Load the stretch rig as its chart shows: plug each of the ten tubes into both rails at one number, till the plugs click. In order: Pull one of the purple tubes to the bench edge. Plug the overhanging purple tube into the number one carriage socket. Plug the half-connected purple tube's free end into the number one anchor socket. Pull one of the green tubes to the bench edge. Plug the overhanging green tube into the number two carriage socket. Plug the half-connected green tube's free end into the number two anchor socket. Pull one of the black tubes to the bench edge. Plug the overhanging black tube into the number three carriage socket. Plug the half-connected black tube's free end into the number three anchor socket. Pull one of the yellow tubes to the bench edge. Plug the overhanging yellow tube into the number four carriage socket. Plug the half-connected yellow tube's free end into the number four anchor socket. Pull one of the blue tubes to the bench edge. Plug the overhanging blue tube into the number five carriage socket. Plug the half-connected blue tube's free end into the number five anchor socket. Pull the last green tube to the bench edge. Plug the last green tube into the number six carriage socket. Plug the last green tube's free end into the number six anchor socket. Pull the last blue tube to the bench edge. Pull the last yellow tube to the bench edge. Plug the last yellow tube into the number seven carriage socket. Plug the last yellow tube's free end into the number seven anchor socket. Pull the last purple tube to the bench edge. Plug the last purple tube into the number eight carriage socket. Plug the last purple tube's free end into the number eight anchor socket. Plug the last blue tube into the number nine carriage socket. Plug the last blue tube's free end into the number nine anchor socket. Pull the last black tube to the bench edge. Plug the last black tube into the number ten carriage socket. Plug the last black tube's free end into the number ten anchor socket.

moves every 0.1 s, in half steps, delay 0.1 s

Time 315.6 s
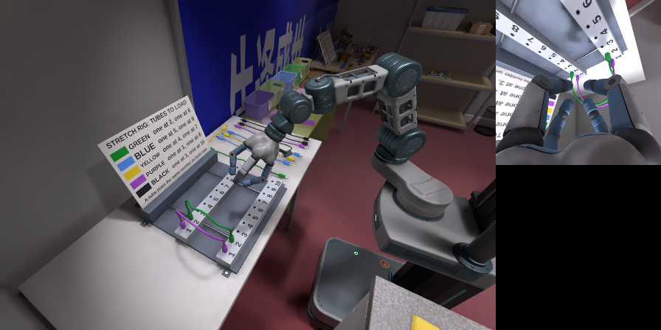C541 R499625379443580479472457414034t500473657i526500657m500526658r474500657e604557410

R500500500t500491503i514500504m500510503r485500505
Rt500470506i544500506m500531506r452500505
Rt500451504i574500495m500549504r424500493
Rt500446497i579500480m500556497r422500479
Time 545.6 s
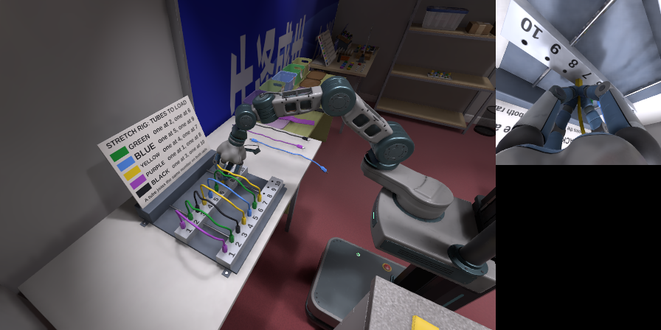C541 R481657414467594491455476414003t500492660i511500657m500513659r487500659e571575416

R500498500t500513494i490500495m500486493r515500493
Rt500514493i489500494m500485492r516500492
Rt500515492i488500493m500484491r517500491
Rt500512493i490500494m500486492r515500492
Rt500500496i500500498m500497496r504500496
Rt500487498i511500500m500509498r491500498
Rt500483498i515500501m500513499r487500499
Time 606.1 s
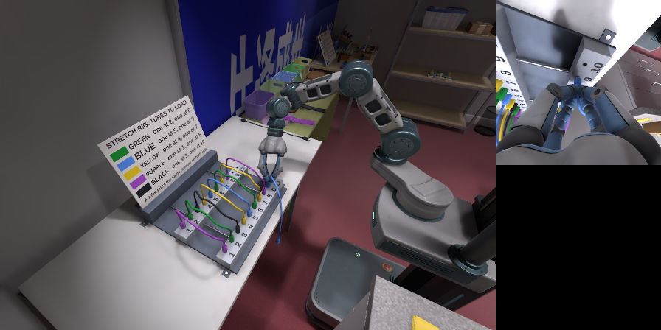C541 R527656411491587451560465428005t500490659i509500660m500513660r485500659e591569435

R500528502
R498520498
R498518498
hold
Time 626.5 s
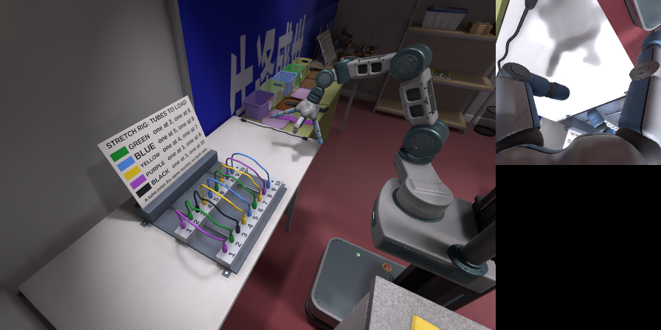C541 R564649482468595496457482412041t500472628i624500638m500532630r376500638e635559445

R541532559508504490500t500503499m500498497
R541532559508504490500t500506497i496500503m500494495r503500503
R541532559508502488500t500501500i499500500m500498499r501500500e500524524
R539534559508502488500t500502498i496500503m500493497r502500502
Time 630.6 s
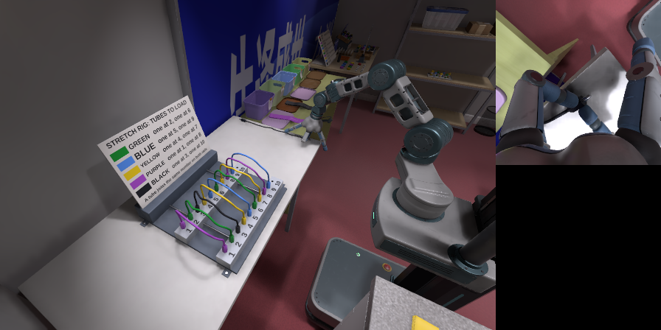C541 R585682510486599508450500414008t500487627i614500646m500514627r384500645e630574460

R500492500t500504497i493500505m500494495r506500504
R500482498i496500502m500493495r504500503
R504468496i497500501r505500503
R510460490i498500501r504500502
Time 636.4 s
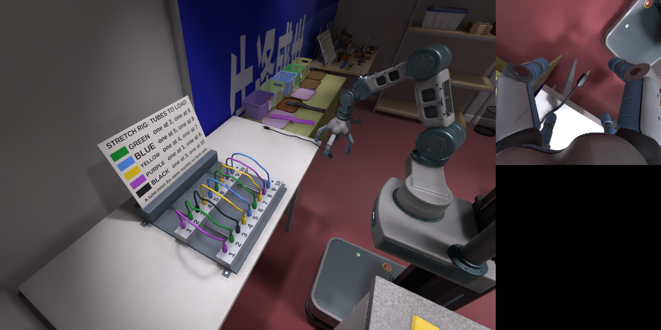C541 R613672486495600502441499419134t500424657i578500657m500577657r422500657e649558443

R496500502496516494500t500513500i488500500m500488500r512500500
R496500502496514494500t500512500i488500500m500488500r512500500
R494500502498514494500t500512500i488500500m500488500r512500500
R494500502498516494500t500512500i488500500m500488500r512500500
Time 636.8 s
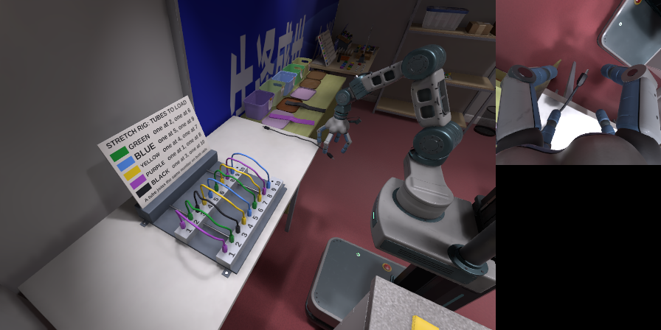C541 R612672487500600500432500427100t500442657i561500657m500561658r438500658e645559445

R496500502496516494500t500512500i488500500m500488500r512500500
R496500502496514494500t500512500i488500500m500488500r512500500
R496500502498514494500t500512500i488500500m500488500r512500500
R496500502498516494500t500512500i488500500m500488500r512500500
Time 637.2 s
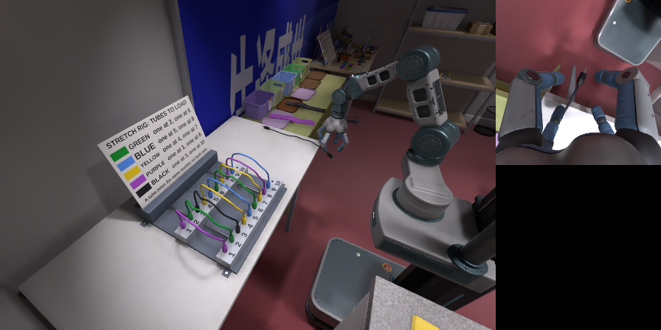C541 R611672487504600497425501434075t500455657i549500658m500549658r450500658e643560446

R496500502498516492500t500512500i488500500m500488500r512500500
R494500504498516492500t500512500i488500500m500488500r513500500
R494500502498514494500t500505500i488500500m500488500r513500500
R496500502498514494500t500505500i490500500m500493500r507500500
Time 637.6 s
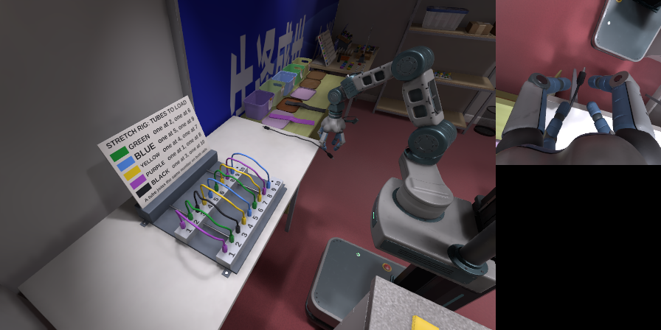C541 R610672488508600495418504443045t500470657i535500658m500535658r465500658e640561447

R496500502498514494500i495500500m500494500r506500500
R494500502498516492500i497500499m500496499r504500499
R496500502500516492500t500508497i489500495m500488495r513500495
R496500502500514492500t500503499i495500498m500495498r505500498
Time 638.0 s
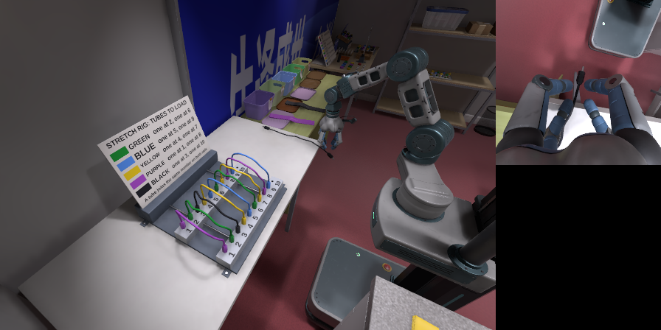C541 R609672488513599492412508454031t500475657i526500656m500525656r475500656e636562449

R496500502500514494500t500499501i501500501m500501501r499500501
R496500504500516494500t500496502
R496500502498516492500
R496500502498514492500
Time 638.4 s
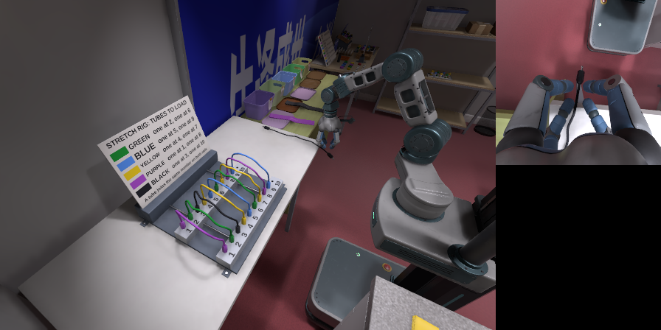C541 R609672488516598491408512462032t500475658i525500657m500525657r475500657e634563450

R494500502500514492500
R496500502500514492500
hold
hold
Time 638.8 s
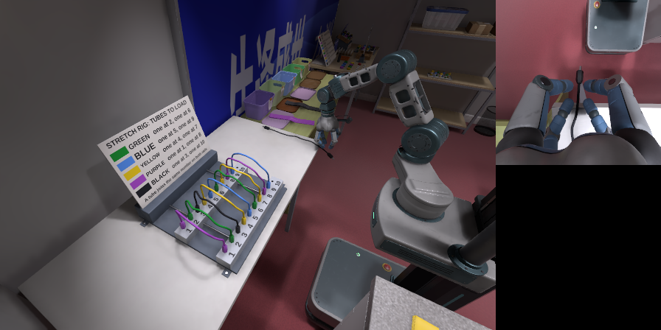C541 R608672489521597488406517472033t500474658i526500657m500526657r474500657e630565452

hold
hold
hold
R502518496e502512504
R504536494
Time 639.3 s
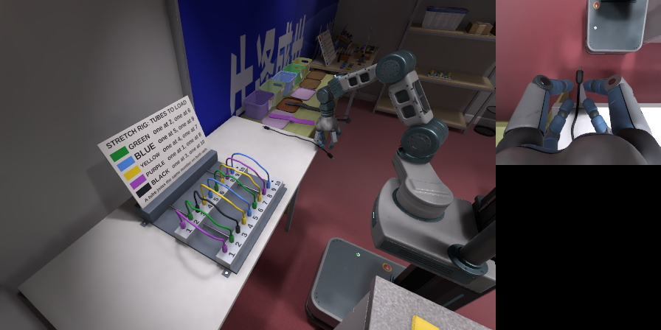C541 R608672489521597488406517472033t500474658i526500657m500526657r474500657e630565452

R506542494
R506536496
R506534496
R506530496
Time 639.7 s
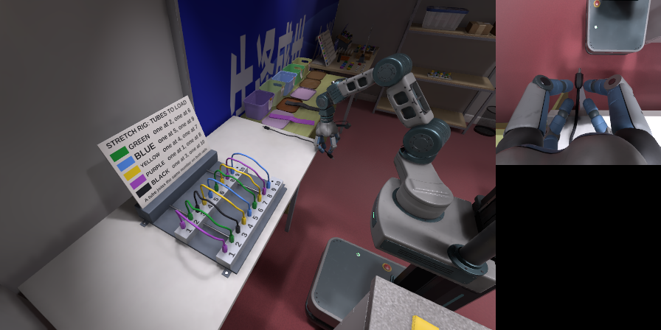C541 R609679488521597488406517471033t500474658i526500657m500526657r474500657e629568454

R504520496
hold
hold
Rr498500500
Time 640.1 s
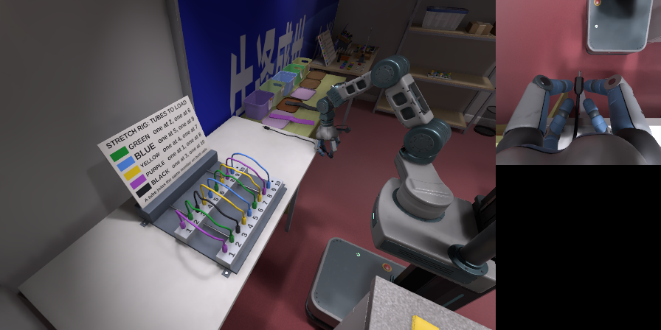C541 R610683487521597488406517472033t500474658i526500657m500526657r475500657e629570455

hold
Rt500505499i496500500m500496500r504500500
Rt500505500r503500501
Rt500505500i495500500m500495500r503500501
Rt500504500i495500500m500495500r504500500
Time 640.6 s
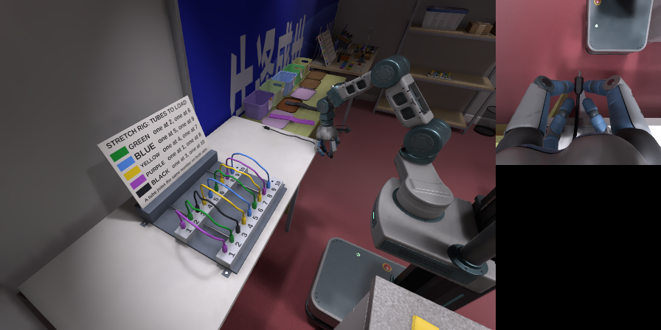C541 R610683487521597488406517472027t500478657i524500657m500523657r477500657e629570455

Rt500505500i496500500m500495500r505500500
Rt500505500i495500500m500495500r505500500
Rt500505500i495500500m500495500r505500500
R502500500500502500500t500505500i495500500m500495500r505500500
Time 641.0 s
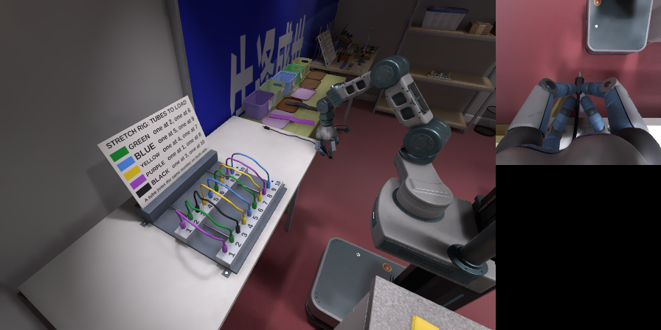C541 R610683487521597488406517472016t500483658i519500657m500518657r482500658e629570455

Rt500505500i495500500m500495500r505500500
Rt500505500i495500500m500495500r506500500
Rt500501500i495500500m500494500r507500500
Rt500499500i494500500m500493499r508500499
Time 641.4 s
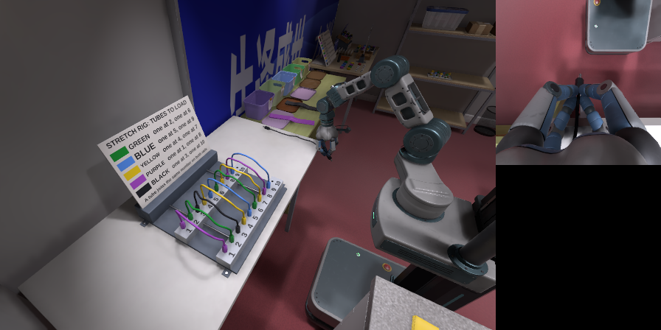C541 R610684487521597488405517472007t500489658i514500658m500515659r485500659e629570455

Ri494500499m500491498r503500498
Ri493500499m500490497
Rt500505498i492500496m500489495r512500495
Rt500507497i490500494m500487493r516500493
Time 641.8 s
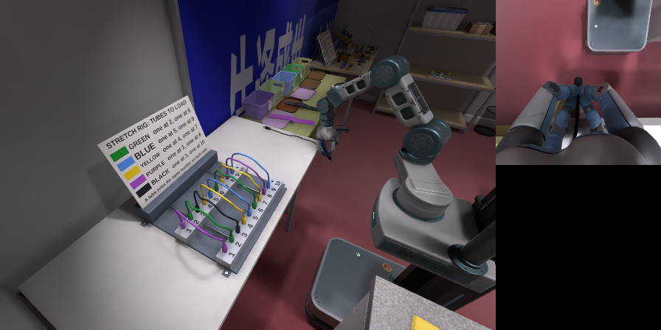C541 R610684487521597488405517472007t500487658i511500659m500513660r485500660e629570455

Ri490500494m500487493
hold
hold
hold
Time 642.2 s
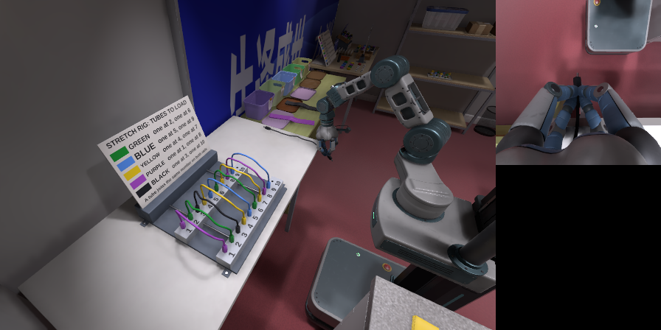C541 R610684487521597488405517472004t500490657i510500658m500512660r486500660e629570455

R500490500
R502476498
R508456496
R512436494500498502500
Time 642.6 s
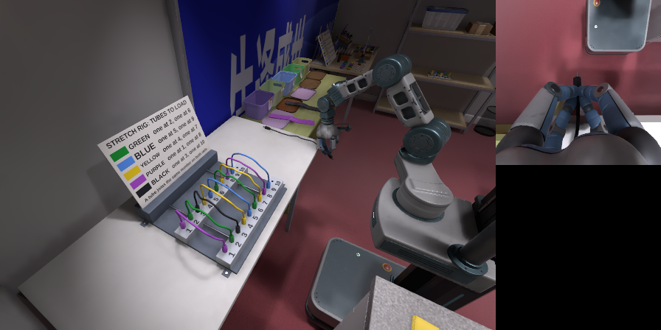C541 R610680487521597488405517472004t500490657i510500658m500512660r486500660e629569454

R516410492502492508500
R520388490506484514500
R524368488508478522500
R524356486508474526500
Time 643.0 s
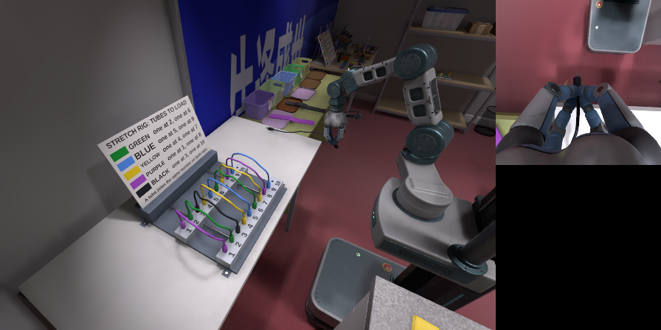C541 R614660485514599493407511465004t500490657i510500658m500512660r486500660e640558445

R526350486510470528500
R524350486514468526500
R524356484514466524500e589484422
R520370482514462522500
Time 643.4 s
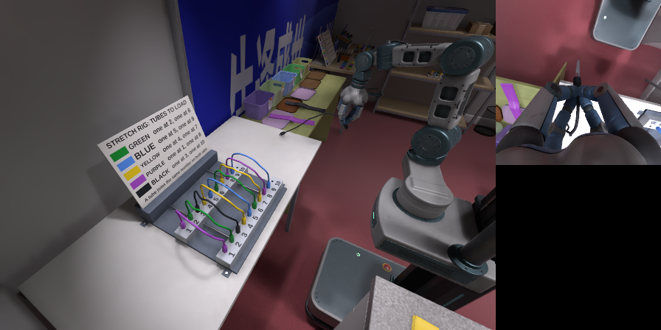C541 R618629482495600504416498446004t500490657i510500658m500512660r486500660e661548426

R516394478512454516500
R508420474512444510500
R499452468514434502500
R493472462514426498500
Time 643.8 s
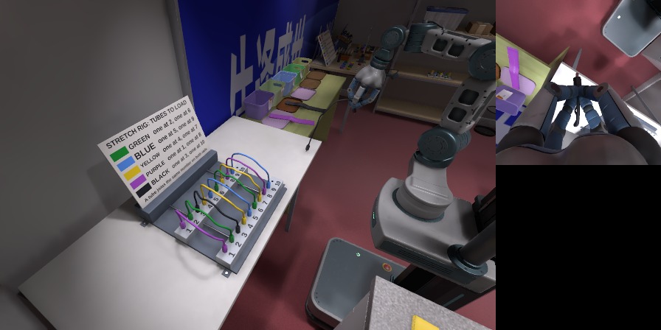C541 R621609477483598510440498420004t500490657i510500658m500512660r486500660e673547414

R489486456514422494500
R487494456514422494500
R483502450512426492500
R477510444510428492500
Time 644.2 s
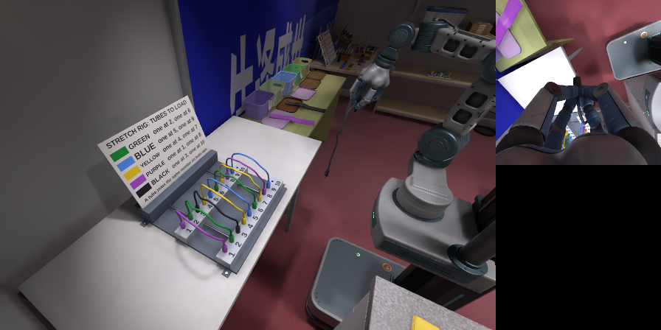C541 R619606468482598511491509401004t500490657i510500658m500512660r486500660e677547408

R467524437508436492500
R457536427506442494500
R444550413504450494500
R438562405504456494500
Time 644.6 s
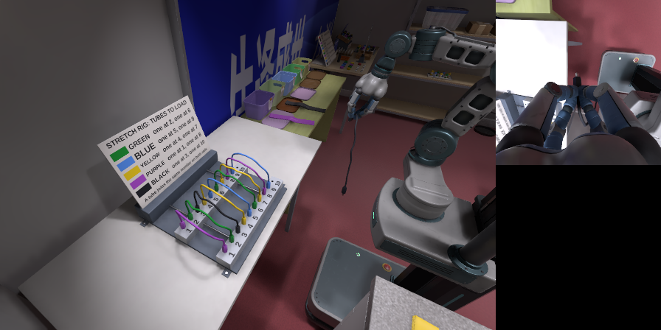C541 R611612454483598508536514408004t500490657i510500658m500512660r486500660e680549406

R434568401502458496500
R432568401500460496500
R432568399500460496500
R430570401500460496500
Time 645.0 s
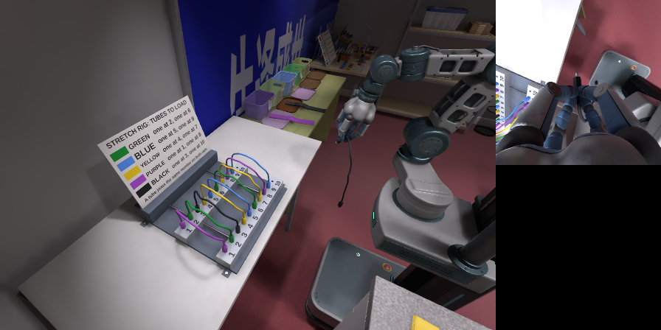C541 R595628431485599505565514426004t500490657i510500658m500512660r486500660e675549416

R426566409496466496500
R421560421490474496500
R409550440480484492500
R399540458470496491500
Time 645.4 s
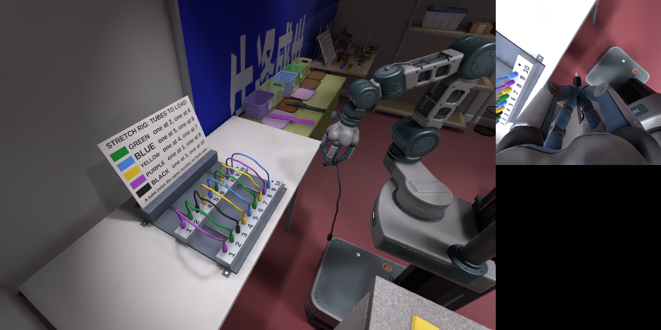C541 R582640415488599498579508439004t500490657i510500658m500512660r486500660e659548419

R388530478464508491500e356520519
R384520498462514491500e357534537
R382512520460522493500
R375504532460528495500
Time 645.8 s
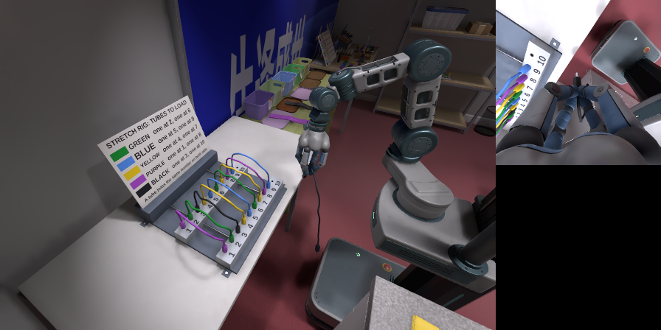C541 R559645411495597475576487436004t500490657i510500658m500512660r486500660e629551422

R379498540462530495500
R391500542466528495500
R425518533476520496500
R460534521486512498500
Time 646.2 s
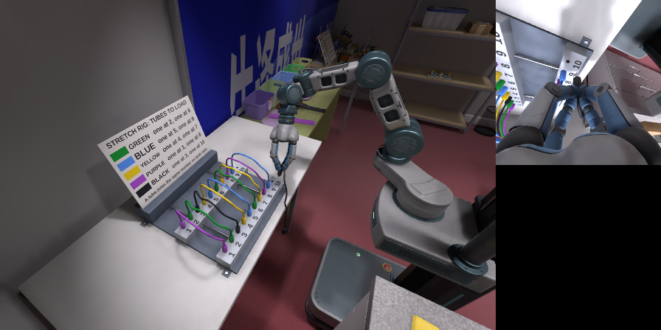C541 R535646417493588454562467429004t500490657i510500658m500513660r486500660e602562434

R488524510
R496508506498502502500
hold
hold
